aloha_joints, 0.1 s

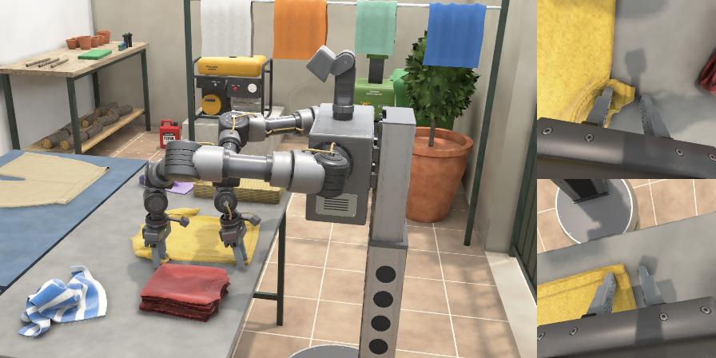R joints 90 -21 -108 85 -65 16 17, 329 142 17, -26 4 -97, 0 100 4, 35. L joints 99 17 -125 83 -59 13 -24, 583 191 16, 0 -1 -100, 0 100 -1, 41. Torso joints 687. Base. Camera -21 1690 923, 16 -92 -37, -98 -18 1
[1.723, 0.297, -2.178, 1.440, -1.022, 0.222, -0.411, 0.37, 1.579, -0.369, -1.883, 1.483, -1.143, 0.275, 0.301, 0.32, 0.687, 0.000, 0.000, 0.000]

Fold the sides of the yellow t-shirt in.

[1.717, 0.292, -2.181, 1.430, -1.021, 0.223, -0.414, 0.37, 1.576, -0.370, -1.887, 1.478, -1.141, 0.274, 0.297, 0.31, 0.686, 0.000, 0.000, 0.000]
